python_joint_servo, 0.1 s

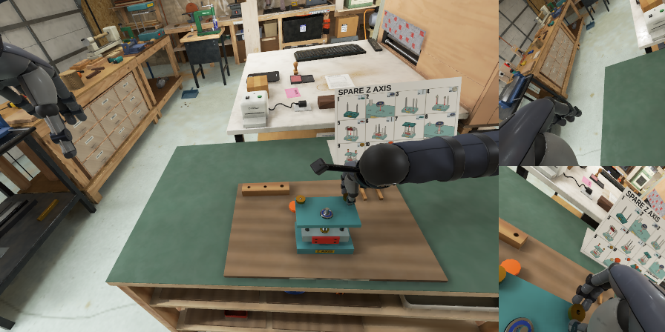R joints 40 52 -67 121 19 -95 100, 464 -255 172, 1 1 -100, 79 -62 0, 17, tips 14 30 124, 24 63 125, 6 62 125, -10 43 56, -22 42 51. L joints 85 45 -56 102 62 -96 46, 584 222 497, 0 0 -100, -100 0 0, 96, tips 15 12 123, 21 -106 124, 4 -106 125, -13 -107 122, -28 -104 102. Torso joints 907. Base. Camera 188 97 646, 72 -26 -64, -44 -89 -13
right.servo_j([0.700, 0.906, -1.178, 2.109, 0.333, -1.661, 1.752])
right.gripper.move(0.017)
right.move_thumb(0.014, 0.030, 0.124)
right.move_index(0.024, 0.063, 0.125)
right.move_middle(0.006, 0.062, 0.125)
right.move_ring(-0.010, 0.043, 0.056)
right.move_little(-0.022, 0.042, 0.051)
left.servo_j([1.477, 0.791, -0.979, 1.781, 1.088, -1.684, 0.809])
left.gripper.move(0.096)
left.move_thumb(0.015, 0.012, 0.123)
left.move_index(0.021, -0.106, 0.124)
left.move_middle(0.004, -0.106, 0.125)
left.move_ring(-0.013, -0.107, 0.122)
left.move_little(-0.028, -0.104, 0.102)
torso.move(0.907)
base.move(0.000, 0.000, 0.000)

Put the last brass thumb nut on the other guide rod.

right.servo_j([0.709, 0.856, -1.173, 2.078, 0.348, -1.772, 1.845])
right.gripper.move(0.002)
right.move_thumb(0.015, 0.040, 0.121)
right.move_index(0.023, 0.059, 0.124)
right.move_middle(0.006, 0.054, 0.122)
right.move_little(-0.021, 0.042, 0.051)
left.servo_j([1.477, 0.790, -0.979, 1.783, 1.088, -1.685, 0.812])
